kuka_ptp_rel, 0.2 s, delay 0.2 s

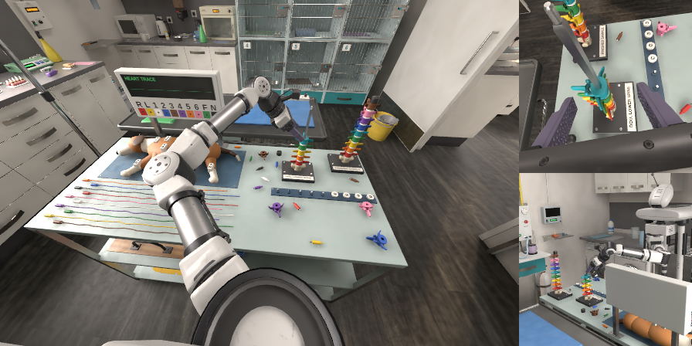R joints -48 90 76 83 60 73 46, 836 -84 234, 11 -69 -72, -99 -16 0, 78. Torso joints 635. Base. Camera 250 8 607, 69 7 -72, 10 -100 0

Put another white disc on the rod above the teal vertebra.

PTP_REL {A1 -2.58, A2 6.13, A3 5.44, A4 12.73, A5 13.45, A6 -11.47, A7 -26.44}
GRIP(37.6)
